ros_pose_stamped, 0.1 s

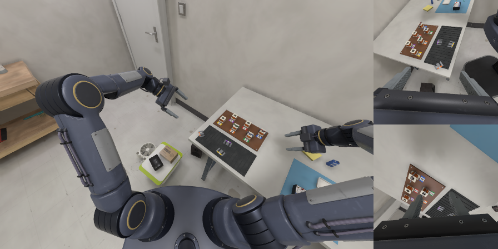R 390 -476 153, 34 30 -89, -94 8 -33, 59. L 518 69 232, -8 -73 -67, -91 33 -25, 110. Camera 48 4 688, 61 4 -79, 7 -100 0
right_pose: {position: {x: 0.3901, y: -0.4758, z: 0.1530}, orientation: {x: -0.677, y: 0.698, z: -0.011, w: 0.232}}
right_gripper: {position: 0.0587}
left_pose: {position: {x: 0.5184, y: 0.0691, z: 0.2323}, orientation: {x: 0.483, y: -0.777, z: 0.318, w: 0.249}}
left_gripper: {position: 0.1100}

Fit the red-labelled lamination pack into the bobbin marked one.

right_pose: {position: {x: 0.4125, y: -0.4723, z: 0.1424}, orientation: {x: -0.733, y: 0.652, z: -0.029, w: 0.193}}
left_pose: {position: {x: 0.5184, y: 0.0690, z: 0.2323}, orientation: {x: 0.483, y: -0.777, z: 0.318, w: 0.249}}
